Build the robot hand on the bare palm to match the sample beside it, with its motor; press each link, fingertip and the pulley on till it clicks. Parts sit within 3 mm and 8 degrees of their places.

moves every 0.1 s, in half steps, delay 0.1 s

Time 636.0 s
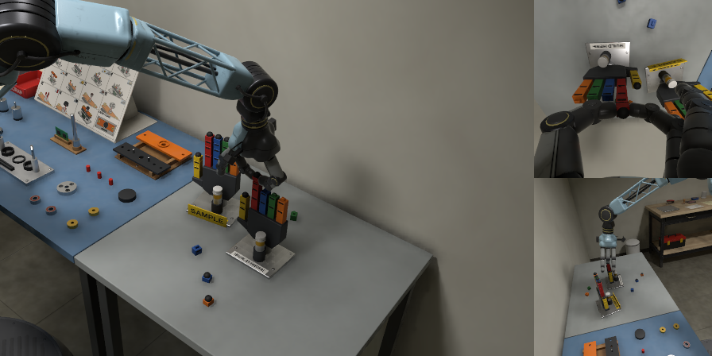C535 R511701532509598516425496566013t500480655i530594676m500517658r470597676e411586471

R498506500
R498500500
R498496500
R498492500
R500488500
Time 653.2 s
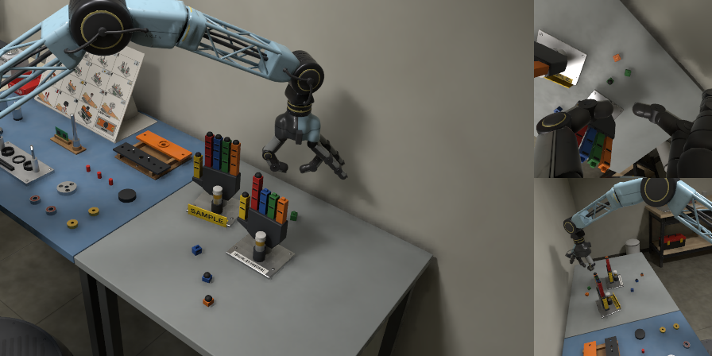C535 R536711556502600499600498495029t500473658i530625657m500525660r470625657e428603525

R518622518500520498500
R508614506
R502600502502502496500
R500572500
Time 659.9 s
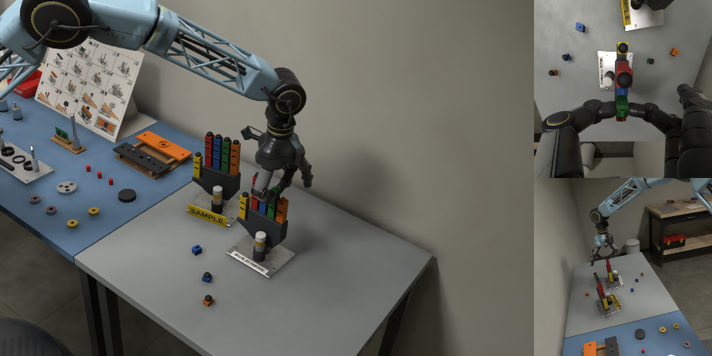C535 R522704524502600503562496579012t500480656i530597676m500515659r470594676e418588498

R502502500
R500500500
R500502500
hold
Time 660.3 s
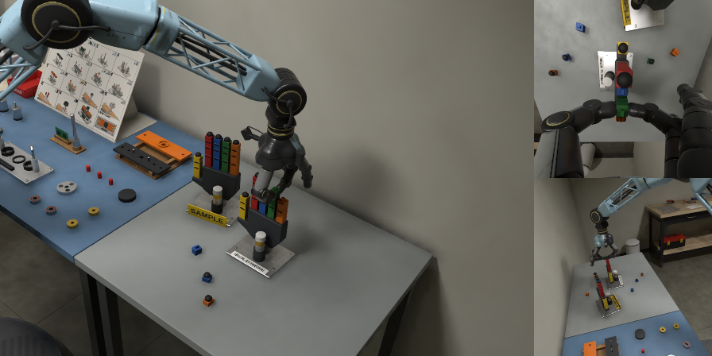C535 R522705524502600503562496579012t500480656i530597676m500515659r470594676e418588498

hold
hold
R500498500
R500496500
R500494500
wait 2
Rt500510495i500499500m500483490
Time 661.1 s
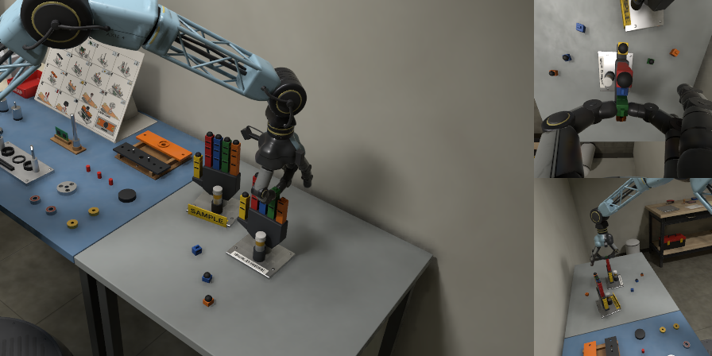C535 R522704524502600503562496579012t500480657i530597676m500515659r470594676e418588498

Rt500504498m500494497
Rt500499500i500501500m500499500
Ri500501500m500501500
R500496500t500499499
Rm500500499
Rt500497499m500502499
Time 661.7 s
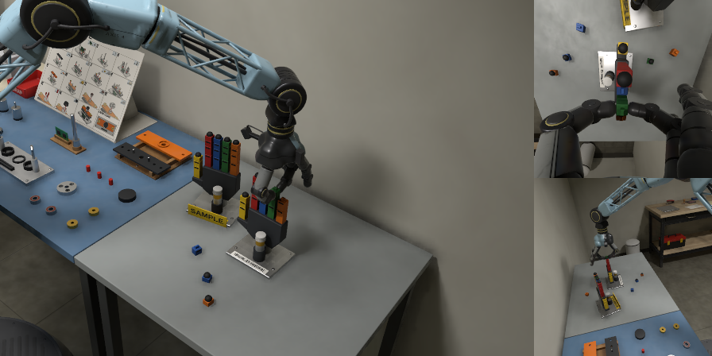C535 R522704524502600503562496579016t500478658i530598676m500517660r470594676e418587498

Rt500493500i500509495m500508499r500510495
Rt500492501i500515491m500509499r500520489
Rt500496501i500520487m500506500r500520489
R500498500t500500501i500518487m500502501r500519488
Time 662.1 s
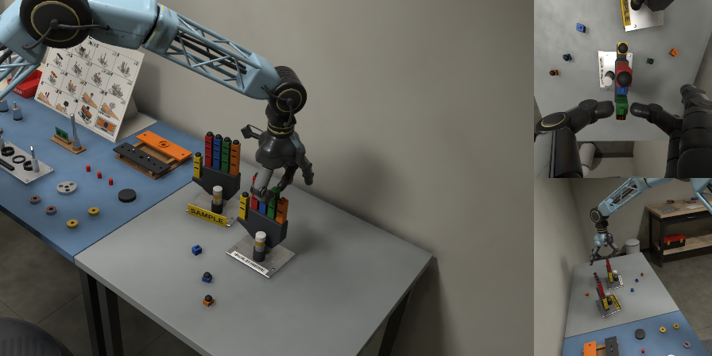C535 R522703524502600503562496579027t500473657i530604672m500523659r470603672e418587498

R500484500i500513490r500512491
R500466506500496500500r500508493
R504456526500482500500i500504497
R508460552500464500500r500504496
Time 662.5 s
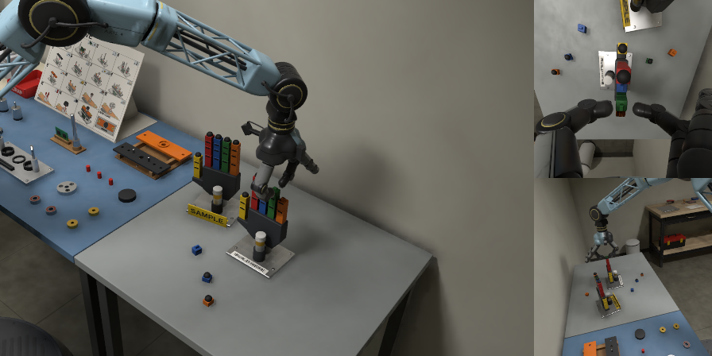C535 R522700524502600503561496579029t500473658i530623659m500525660r470621661e417586498

R514478578500448500500r500505496
R516498592498438500500i500502498
R518520598498436500500
R518536598500436500500r500501499
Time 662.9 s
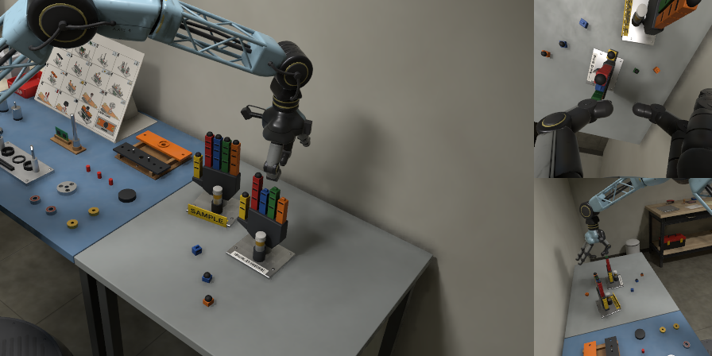C535 R524695539501600503529496596029t500473658i530623659m500525660r470624658e420589502

R516550594500438500500
R516564590500440498500
R514580584502446498500
R514594572502452498500
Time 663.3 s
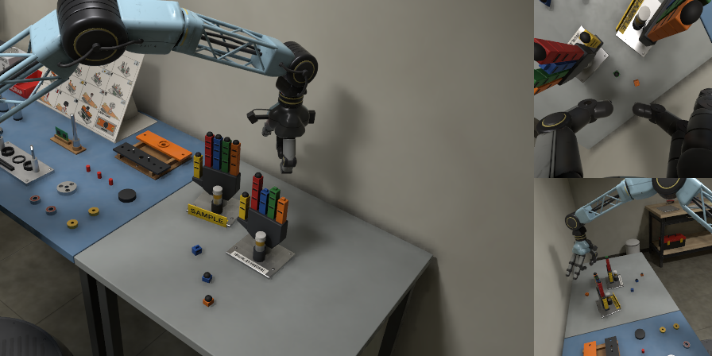C535 R528705559499600503483497598029t500473658i530623659m500525660r470625657e430601510

R510610552500466498500
R504620532500480498500
R500614514502490498500
R500598502
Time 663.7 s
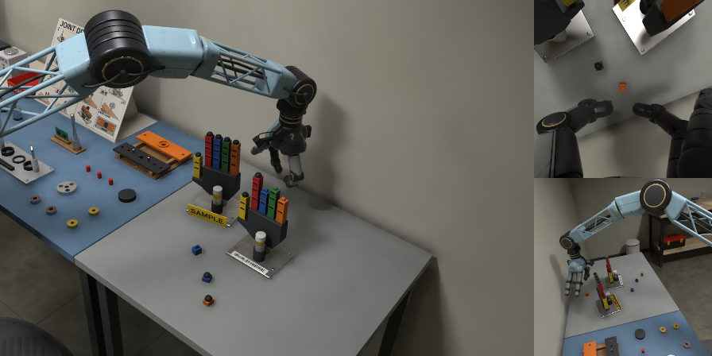C535 R530727571498600503457497590029t500473658i530623659m500525660r470625657e438616516

R500570498
R500542500
R500518500
hold
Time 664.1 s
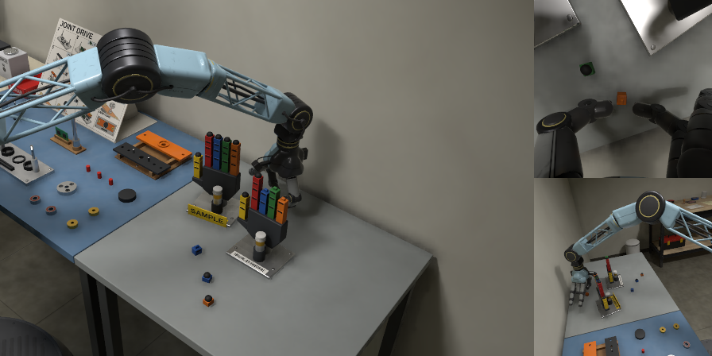C535 R530743572498600503456496590029t500473658i530623659m500525660r470625657e442624517

hold
hold
hold
R502506498
R502514498
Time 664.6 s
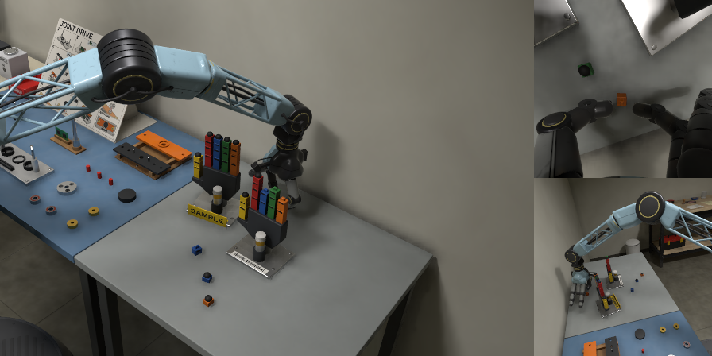C535 R530744572499600503456496590029t500473658i530623659m500525660r470625657e442624517

R502524498
R500530500
R500526500
R500516500t500502500i500502498m500498500
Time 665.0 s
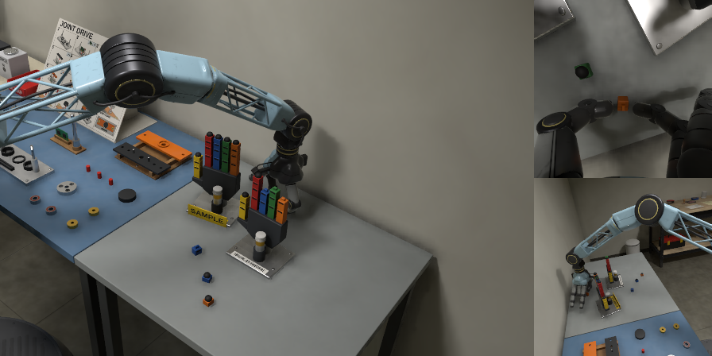C535 R531749571499600503456496590029t500473658i530623659m500525660r470625657e443627517

R500508500t500505500m500495500
Rm500495500
Rt500504500m500495500
Rt500503500m500495500
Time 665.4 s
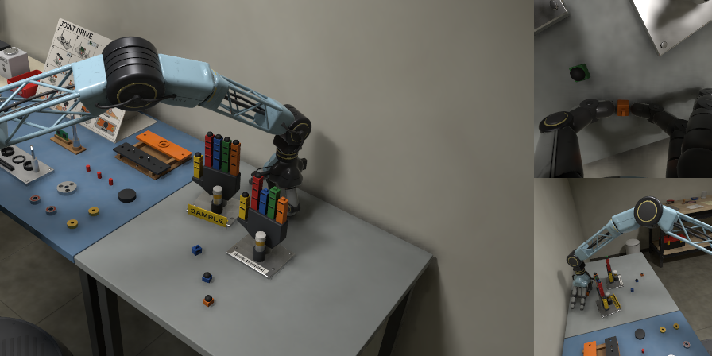C535 R531751571499600503456496590022t500476658i530622659m500521660r470625657e444628518

Rt500503500m500495500
Rt500503500m500495500
Rt500501498m500496498
Rt500506496i500499500m500488493r500495504
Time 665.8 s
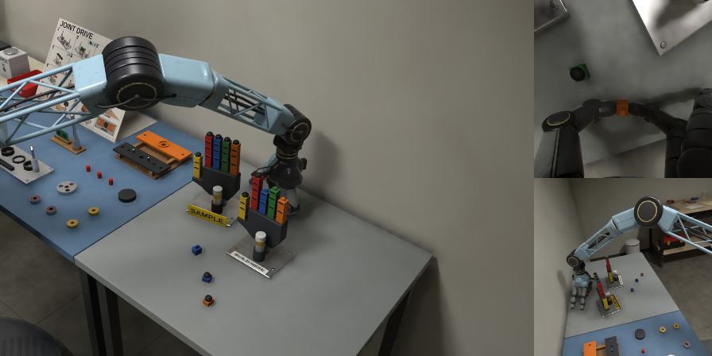C535 R531751572499600503456496590015t500479659i530622659m500517661r470625657e444628518

R500498498t500512492i500496504m500480487r500493506
R498484496500502500500t500514492i500493506m500478486r500493506
R498462490500506500500t500515492i500493505m500478487r500492506
R498430476500514500500t500514493i500493505r500492506e486458478
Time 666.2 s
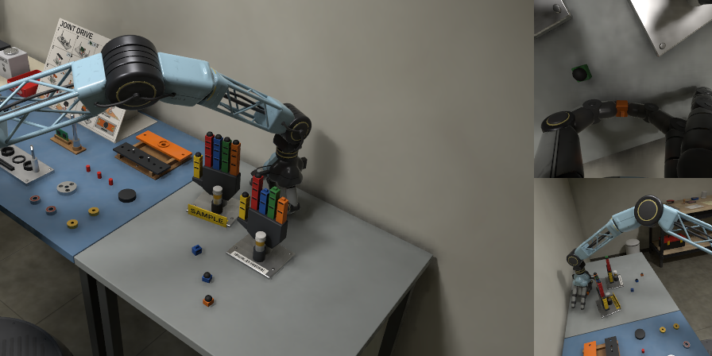C535 R530749571499600503457496590012t500480657i530616664m500515659r470618662e443627517

R498404462500522500500i500493505r500492506
R498390450500530502500i500493505r500492505
R496386448500532502500i500494504r500492505
R496386442500534502500i500498501r500492505
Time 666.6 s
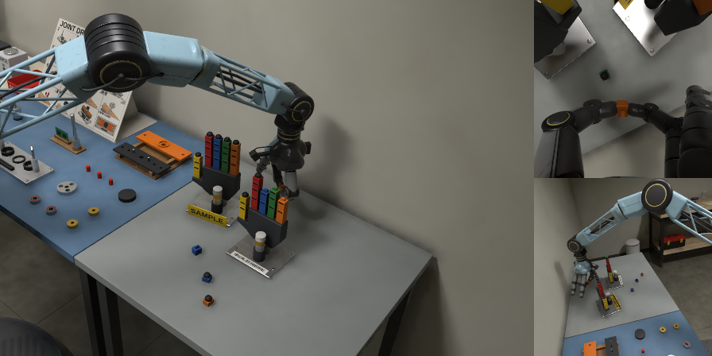C535 R530729563500600503474497596012t500480657i530608670m500515659r470608670e438615512

R494386438500538502500i500501499r500492505
R496390434500542502500i500499500
R496398428500544502500i500497502r500497501
R494414418500550502500i500495503r500499500
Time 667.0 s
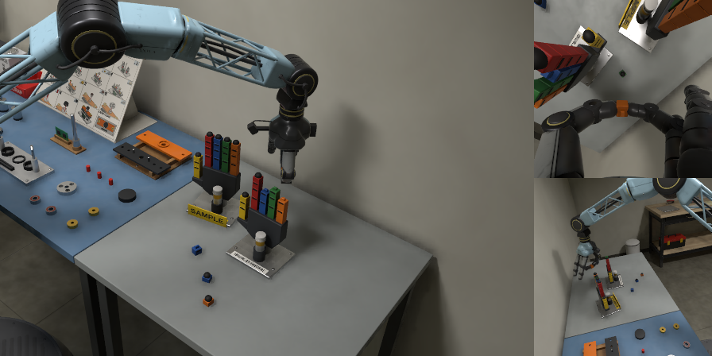C535 R529705549501600504502496600012t500480657i530606671m500515659r470600675e429600506

R492430410500556502500
R494456406500558502500i500498501r500497501
R494482404500558502500
R494516420500548500500
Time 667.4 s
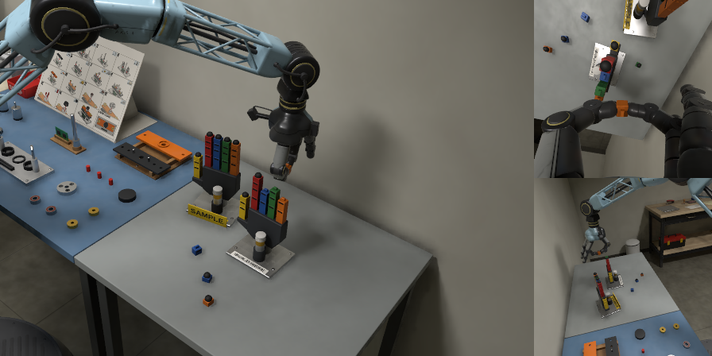C535 R528692530502600504542496590012t500480657i530602674m500515659r470598675e420590500

R496538444498534500500i500499500r500497501
R498540474498516502500
R500530492i500498501
R498518500500500500500i500497501
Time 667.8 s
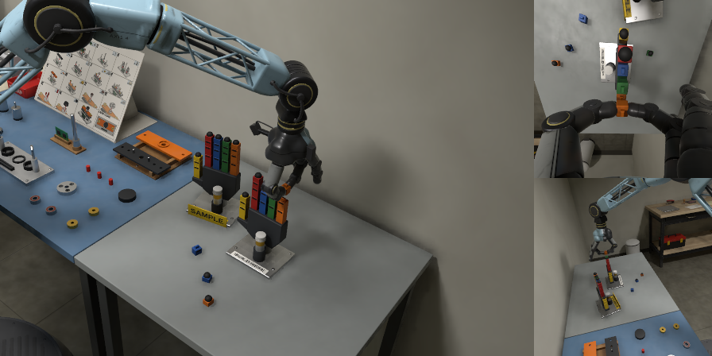C535 R527699520502600503561496579012t500480657i530601674m500515659r470594676e419589497

R498510500
hold
Ri500497501
hold
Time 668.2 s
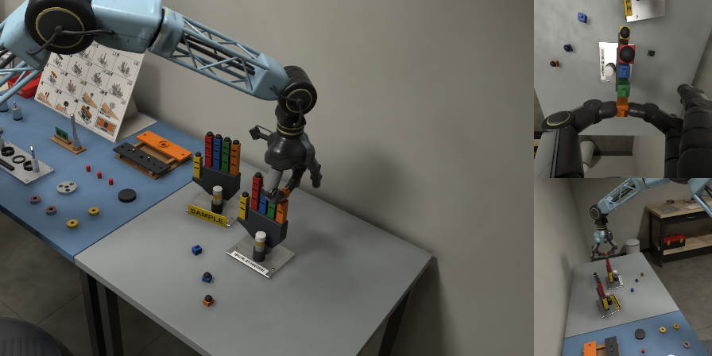C535 R527701519502600503561496579012t500480657i530596676m500515659r470594676e420590497

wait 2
R500500502
R498502504500502500500
R498506502
R498508500
R500510500
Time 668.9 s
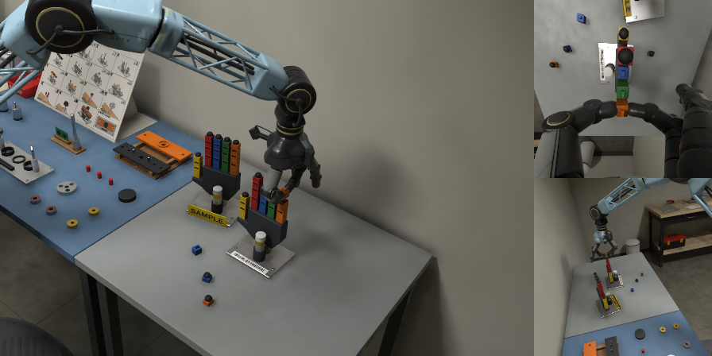C535 R527702520502600503561496579012t500480657i530595676m500515659r470594676e420590497

R500512500
R500512500
R500512500
R500512500
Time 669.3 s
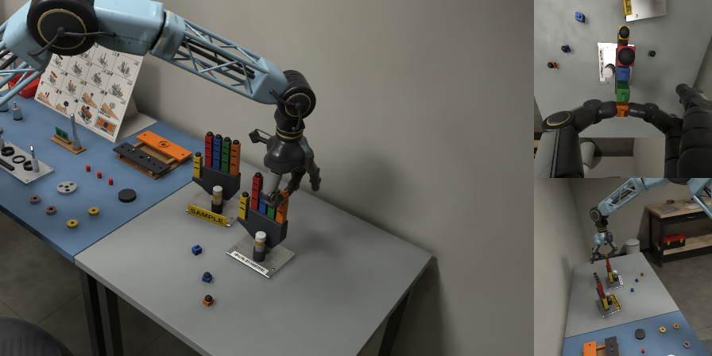C535 R527704520502600503561496579012t500480657i530595676m500515659r470594676e421590497

R500516500
R500520500
R500524500
R502502500
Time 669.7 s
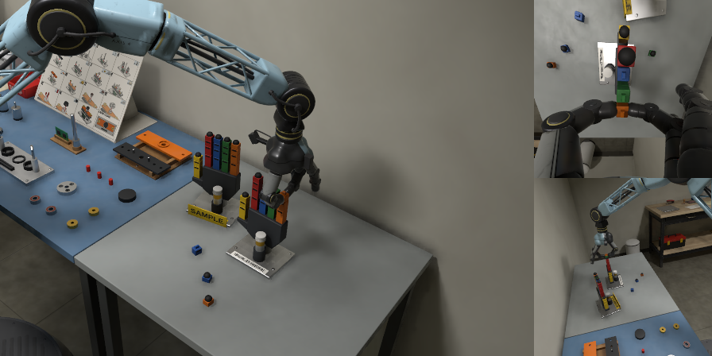C535 R527705520502600503561496579012t500481656i530595676m500515658r470594676e421591497

R500500500
hold
hold
hold
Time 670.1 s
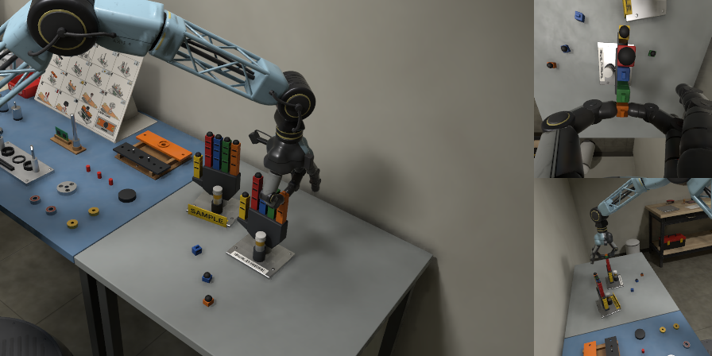C535 R527704520502600503561496579012t500480656i530595676m500515658r470594676e421591497

hold
R500498500
R500496500
R500496500
hold
R500496500
hold
Rt500510495m500482491
Rt500504498m500493497
R498496500t500499500m500499500
R498496500m500500499
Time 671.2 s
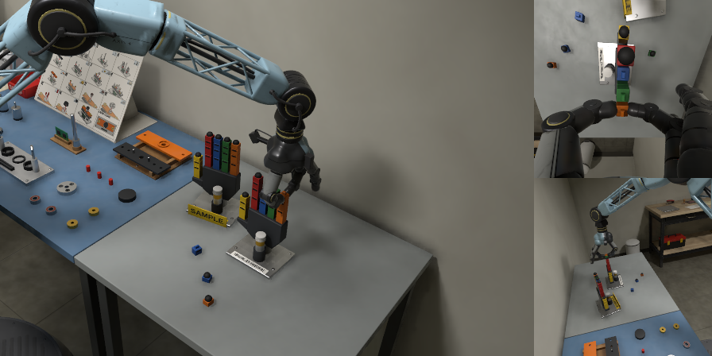C535 R527704520502600503561496579012t500480657i530595676m500515660r470594676e421590497

Rt500499499m500500499
R500498500m500500499
Rt500497499m500502499
Rt500493500i500510495m500507499r500510495
Ri500519489m500509500r500517491
